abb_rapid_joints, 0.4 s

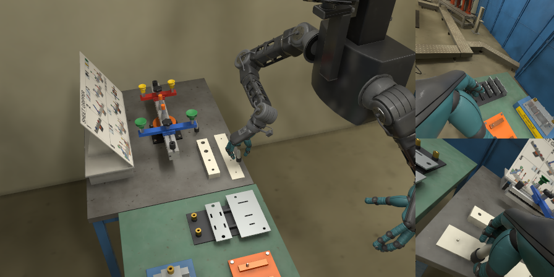R joints 35 48 -80 130 6 -91 93, 374 -137 63, 0 0 -100, 97 -23 0, 38, tips 15 21 124, 24 73 125, 6 74 125, -10 40 66. L joints -21 37 74 135 66 -96 76, 327 542 403, 63 -45 -62, -40 -89 24, 96, tips 15 12 123, 21 -106 124, 4 -106 125, -13 -107 122. Torso joints 408. Base. Camera 908 959 1202, -26 -71 -65, -93 36 -3
T_ROB_R: MoveAbsJ [35.3,47.8,-79.6,130.0,5.9,-90.7,92.7], vmax, fine, tool0;
T_ROB_R: g_MoveTo 37.8;
T_ROB_R: Set_thumb [14.6,20.6,124.1];
T_ROB_R: Set_index [24.1,73.3,125.4];
T_ROB_R: Set_middle [6.1,73.6,125.2];
T_ROB_R: Set_ring [-9.7,40.2,66.1];
T_ROB_L: MoveAbsJ [-21.4,36.7,74.0,134.8,66.4,-96.5,75.8], vmax, fine, tool0;
T_ROB_L: g_MoveTo 96.0;
T_ROB_L: Set_thumb [15.0,12.0,123.1];
T_ROB_L: Set_index [21.1,-105.7,124.2];
T_ROB_L: Set_middle [4.0,-106.2,125.3];
T_ROB_L: Set_ring [-12.6,-106.9,121.5];
Set_torso [408.3];
Set_base [0.0,0.0,0.0];

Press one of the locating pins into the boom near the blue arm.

T_ROB_R: g_MoveTo 11.5;
T_ROB_R: Set_thumb [14.6,33.6,124.2];
T_ROB_R: Set_index [23.2,58.0,125.6];
T_ROB_R: Set_middle [6.1,59.3,125.4];
T_ROB_R: Set_ring [-9.8,40.7,66.0];
Set_base [0.0,-0.1,0.0];
